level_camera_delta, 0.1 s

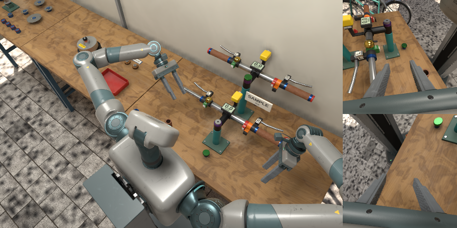R 297 1108 443, -47 86 -19, 31 36 88, 71. L -60 1059 857, 43 63 -65, -77 -11 -62, 53. Base. Camera 1279, -8 82 57, 100 9 0

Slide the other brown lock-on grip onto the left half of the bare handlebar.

R500500500 L454535461510521498500 B500500500
